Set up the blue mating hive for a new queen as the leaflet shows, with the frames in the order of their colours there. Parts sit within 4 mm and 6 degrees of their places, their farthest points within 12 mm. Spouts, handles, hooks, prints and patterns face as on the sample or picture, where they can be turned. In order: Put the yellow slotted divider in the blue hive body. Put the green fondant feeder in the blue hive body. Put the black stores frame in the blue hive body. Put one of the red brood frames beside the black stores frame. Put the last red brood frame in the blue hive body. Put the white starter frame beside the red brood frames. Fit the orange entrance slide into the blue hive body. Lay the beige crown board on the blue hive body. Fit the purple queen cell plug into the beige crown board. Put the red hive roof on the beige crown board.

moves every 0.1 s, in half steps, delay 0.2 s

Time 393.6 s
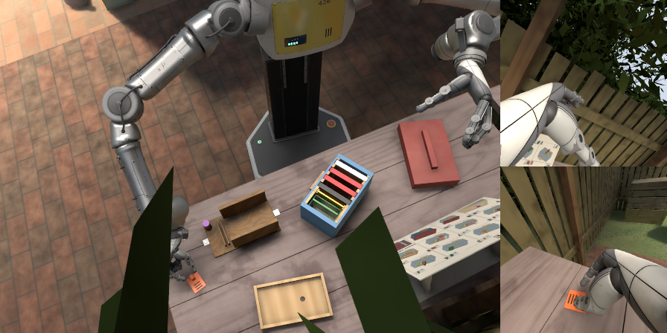C564 R414835319546578458419518445013t515530635i517571636m507547580r489543571e383742421 L583704370426530440440513579104t509510633i525388635m506387635r489387631e664732473

R504530504
R502530502
R502528502
R500524502
R502520504
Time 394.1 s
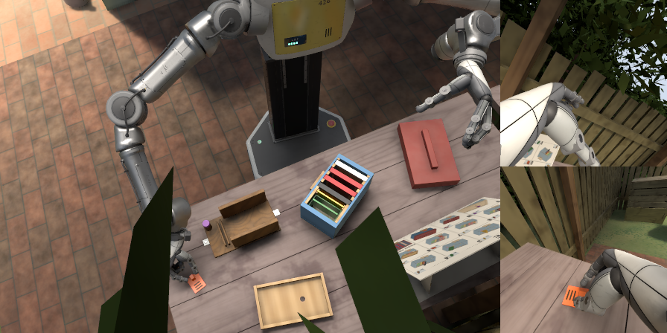C564 R414841319546578458419518445013t515530635i517571636m507547580r489543571e385746420 L583704370426530440440513579104t509510633i525388635m506387635r489387631e664732473

R502518504
hold
hold
R500498502
hold
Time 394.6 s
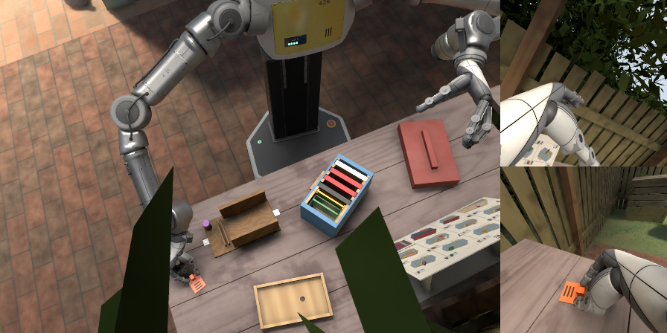C564 R414846319546578458419518445013t515530635i517571636m507547580r489543571e387750419 L583704370426530439440513579104t509510633i525388635m506387635r489387631e664732473

Rt501503500i500497500
Rt501507500i500494500
hold
Rt501506500i500494500
Rt501505500i501494500
Rt501503500
Rt501506498i501494498m500500499r500500499
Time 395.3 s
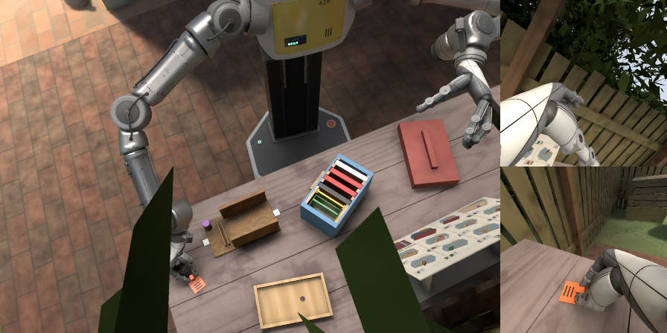C564 R414846319546578458419518445003t516537635i517565636m507547580r489543571e387750419 L583704370426530440440513579104t509510633i525388635m506387635r489387631e664732473

Rt501512496i501489496m500500497r500500497
R502494502t501516494i502486494
R502480502t501515495m500500496r500500497
R502460504500502498500t502516495i503484495m500500497r500500497
R504432506t501515495m500500497r500500497
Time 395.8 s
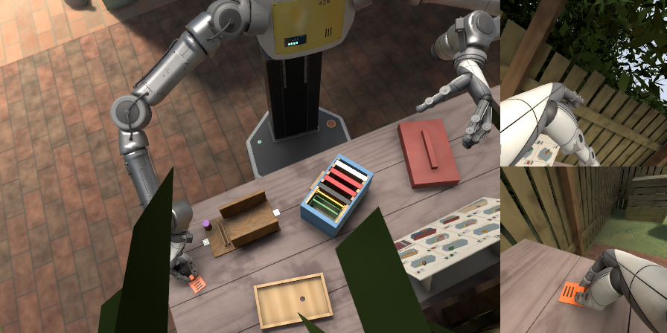C564 R414846319546578458419518445000t517538634i517563636m507547578r489543569e387750419 L583704370426530440440513579104t509510633i525388635m506387635r489387631e664732473

R508410510502506496500t501515495i503484494m500500497r500500497
R521398521508512492500t501514495m500500497r500501497
R531400533515518485500t501514495m500500497r500501497
R542414540519522479500t501514495i502484494m500500497r500501497
R548434546521524477500t501515495m500500497
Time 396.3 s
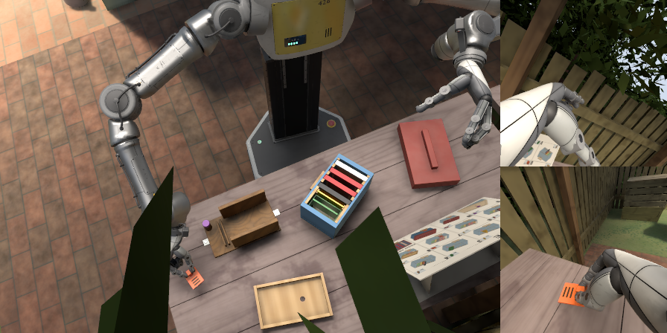C564 R416829321546578457417522449000t517539634i518563636m507548573r489543564e382739422 L582704370426530440440513579104t509510633i525388635m506387635r489387631e664732473

R550454548521526477500t501515495m500500497r500501498
R548466548521526477500t501515495m500501497
R548476546521526477500t501515495r500502499
R550482548521526477500t501515495
R550486548521528477500t501515495
